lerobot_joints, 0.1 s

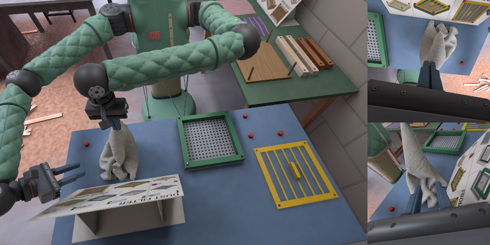R joints 86 46 -78 62 143 -108 -92, 877 -368 202, -45 74 -50, 85 52 0, 30. L joints 107 5 -89 78 105 -95 67, 772 -223 278, 1 0 -100, -12 -99 0, 2. Torso joints 527. Base. Camera 1159 -60 833, -54 10 -83, 17 99 0
{"right_j1.pos": 86.4, "right_j2.pos": 46.2, "right_j3.pos": -77.5, "right_j4.pos": 61.7, "right_j5.pos": 143.3, "right_j6.pos": -108.0, "right_j7.pos": -92.4, "right_grip.pos": 27, "left_j1.pos": 107.1, "left_j2.pos": 4.8, "left_j3.pos": -89.2, "left_j4.pos": 78.1, "left_j5.pos": 105.5, "left_j6.pos": -95.0, "left_j7.pos": 67.2, "left_grip.pos": 2, "t1.pos": 527.1, "forward.pos": 0.0, "left.pos": 0.0, "turn_left.pos": 0.0}

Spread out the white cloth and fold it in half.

{"right_j1.pos": 86.4, "right_j2.pos": 46.2, "right_j3.pos": -77.5, "right_j4.pos": 61.7, "right_j5.pos": 143.3, "right_j6.pos": -108.0, "right_j7.pos": -92.4, "right_grip.pos": 27, "left_j1.pos": 109.2, "left_j2.pos": 4.4, "left_j3.pos": -86.7, "left_j4.pos": 76.9, "left_j5.pos": 107.0, "left_j6.pos": -98.1, "left_j7.pos": 56.3, "left_grip.pos": 0, "t1.pos": 527.0, "forward.pos": 0.0, "left.pos": 0.0, "turn_left.pos": 0.0}
